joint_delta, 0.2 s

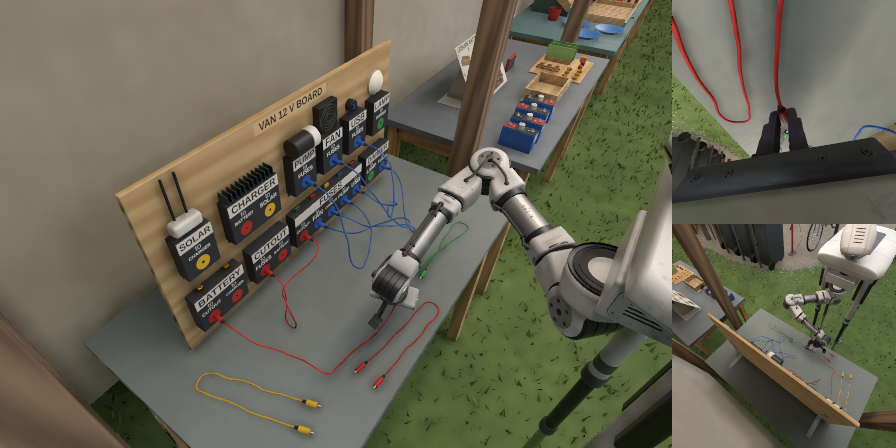R joints 41 102 -106 130 80 -99 163, 611 20 46, 13 -49 -86, 97 26 0, 12. Torso joints 666. Base. Camera 328 646 946, 45 -58 -68, -80 -60 -1

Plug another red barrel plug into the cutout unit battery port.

R495532527488483525371488 B500500500
